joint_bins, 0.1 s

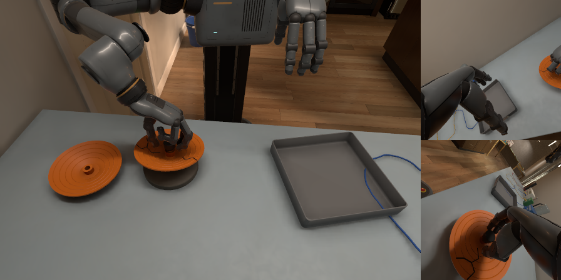R joints 53 81 -46 109 112 -62 -52, 565 -235 79, 19 -5 -98, 11 99 -3, 40, tips 16 19 123, 26 75 125, 6 76 124, -13 41 62. L joints 94 58 -58 121 76 -97 82, 520 26 276, 0 0 -100, -100 0 0, 96, tips 17 13 122, 29 -106 123, 6 -107 125, -18 -107 121. Torso joints 516. Base. Camera 976 -169 517, -68 6 -73, 9 100 0

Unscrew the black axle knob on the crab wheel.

123 138 124 143 102 149 174 109 128 128 128 128 128 128 128 128 128 128 128 129 128 128 128 128 128 128 128 255 128 128 128 128 128 128 128 128 128 128 128 128 128 128 128 128
